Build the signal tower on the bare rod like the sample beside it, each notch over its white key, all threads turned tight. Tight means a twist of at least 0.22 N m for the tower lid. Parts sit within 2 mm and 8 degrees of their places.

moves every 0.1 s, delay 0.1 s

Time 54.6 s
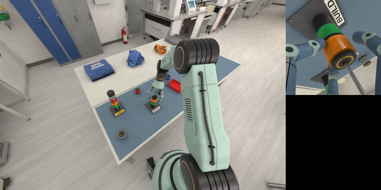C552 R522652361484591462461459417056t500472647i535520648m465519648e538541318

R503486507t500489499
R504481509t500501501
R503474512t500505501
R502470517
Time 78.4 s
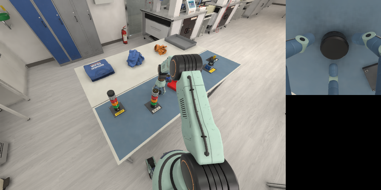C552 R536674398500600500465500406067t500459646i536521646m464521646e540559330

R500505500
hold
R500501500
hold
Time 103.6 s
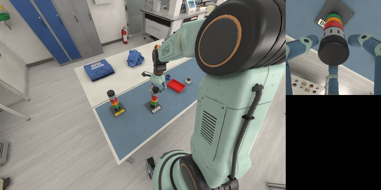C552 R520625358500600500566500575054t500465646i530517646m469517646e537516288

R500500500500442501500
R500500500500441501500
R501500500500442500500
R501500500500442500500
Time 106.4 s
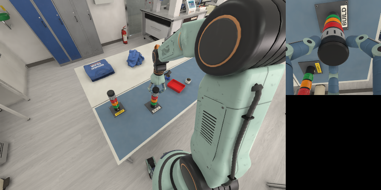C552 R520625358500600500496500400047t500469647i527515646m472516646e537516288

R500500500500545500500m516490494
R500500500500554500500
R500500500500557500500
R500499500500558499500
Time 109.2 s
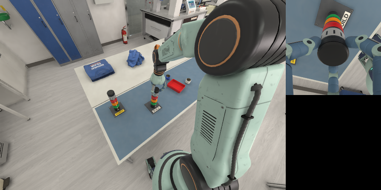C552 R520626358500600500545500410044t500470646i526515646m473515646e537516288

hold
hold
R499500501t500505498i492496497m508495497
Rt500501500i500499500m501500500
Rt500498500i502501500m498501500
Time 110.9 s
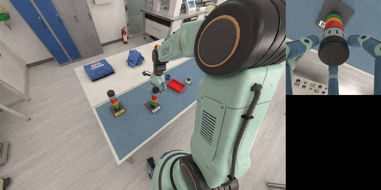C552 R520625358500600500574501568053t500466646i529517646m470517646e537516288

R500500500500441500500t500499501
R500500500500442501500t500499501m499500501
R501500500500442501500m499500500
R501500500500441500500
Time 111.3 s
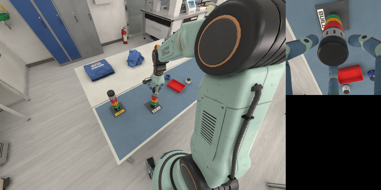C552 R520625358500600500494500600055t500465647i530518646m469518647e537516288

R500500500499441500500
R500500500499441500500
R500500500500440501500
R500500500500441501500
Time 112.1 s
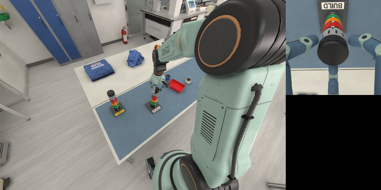C552 R520625358500600500401500485055t500465647i530518646m469518646e537516288

hold
R500500500500499500500
hold
hold
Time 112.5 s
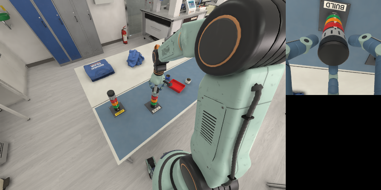C552 R520625358500600500404500474055t500465647i530518646m469518646e537516288

Rt500506500i496497500m505498500
R500501500t500502500i499499500m501499500
Rt500506498i493496498m507496498
Rt500501500i497498500m504498500
R500500500500501500500t500500501m500500501
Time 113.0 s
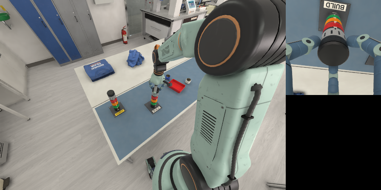C552 R520626358500600500404500474047t500469646i527516646m472516646e537516288

R500500500500503500500t500504499i496498499m504498499
R500500500500514500500t500510497i490494496m511494496
R500500500500528500500t500514495i485491494m516490493
R500500500500540499500
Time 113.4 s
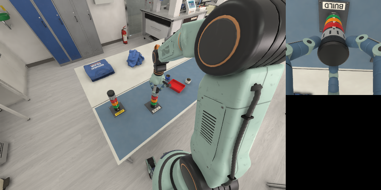C552 R520626358500600500401500489045t500469646i527515646m474516646e537516288

R500500500501547499500
R500499500501551500500i485492495
R500499500500552500500t500512496
R500499500500552500500
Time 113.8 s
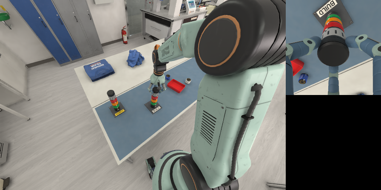C552 R520626358500600500418500557044t500470646i526515646m474516646e537516288

R499499500501552500500
R499499500501552499500
R500499500500552499500
R500500500500552500500
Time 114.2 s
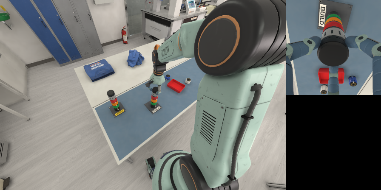C552 R520626358500600500483500599044t500470646i526515646m474516646e537516288

R499500500500552500500
R499499500500552499500i485493494m513489494
R499499500500551499500
R499500500501548500500
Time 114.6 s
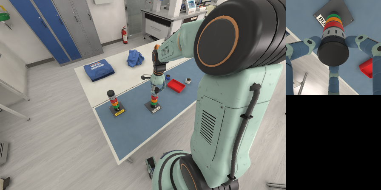C552 R520626358500600500558500582044t500470646i526514646m474516646e537516288

R499500500501543500500
R499499500500539499500
R499499500500535499500i484497495m511485494
R500499500500530500500i483498495m510483494
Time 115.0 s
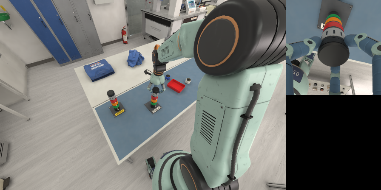C552 R520626358500600500595500533044t500471646i527512645m476519646e537516288

R500499500500526500500i482499495m510482494
R500499500500522500500i482500495m509481494
R500499500500517500500i482501495m509480494
R499499500500511500500i482503495m508479494
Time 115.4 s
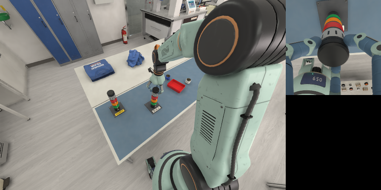C552 R520626358500600500600500498044t500471646i527511645m476520646e537517288

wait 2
Rt500508497i488499496m509486495
Rt500503499i495501499m502495499
Rt500499500i501500500m499500500
Rt500497500i502502500m497501500
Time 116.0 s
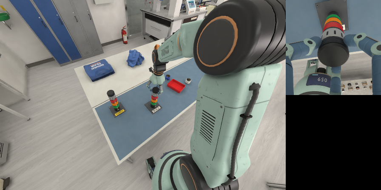C552 R520626358500600500600500493045t500470646i527511646m476521646e537517288

Rt500495500i504503500m495501500
Rt500482500i514512500m483505500
Rt500482500i516513500m481505500
Rt500486500i512510500m486503500
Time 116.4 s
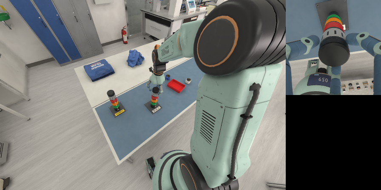C552 R520626358500600500600500492057t500463646i532515646m470523646e537517288

Ri505505500
Rm499499500
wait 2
R501499500
R500495500
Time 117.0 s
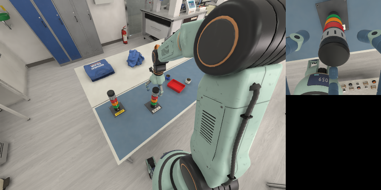C552 R520626358500600500600500492085t500450646i544525646m456525646e537517288

R500490500
R500483499
R500475499
R501468496
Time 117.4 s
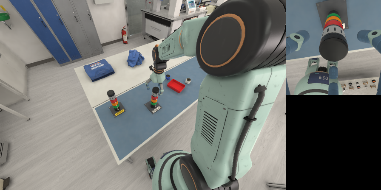C552 R520621358500600500600500492085t500450646i544525646m457525646e537515286

R502466491
R504467484
R505470478
R505477476
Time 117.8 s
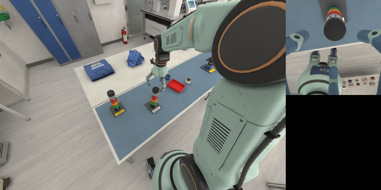C552 R521607354500600500600500492085t500450646i544525646m457525646e540511277

R505483478
R504489484
R502493490
R501497495
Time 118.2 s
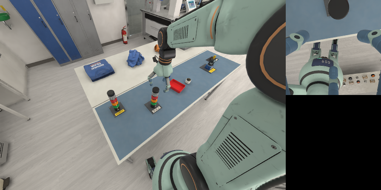C552 R523599345500600500600500492085t500450646i544525646m457525646e542508266

hold
hold
hold
hold
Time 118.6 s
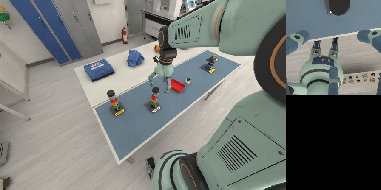C552 R523598343500600500600500492085t500450646i544525646m457525646e542507265

hold
hold
hold
hold
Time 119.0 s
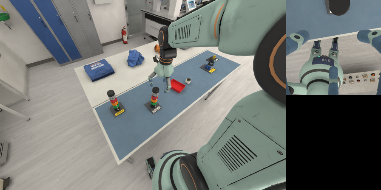C552 R523598343500600500600500492085t500450646i544525646m457525646e542507265

hold
hold
hold
hold
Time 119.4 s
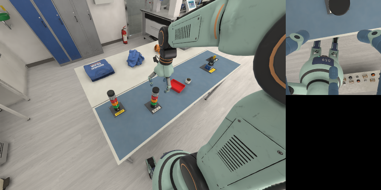C552 R523598343500600500600500492085t500450646i544525646m457525646e542507265

done
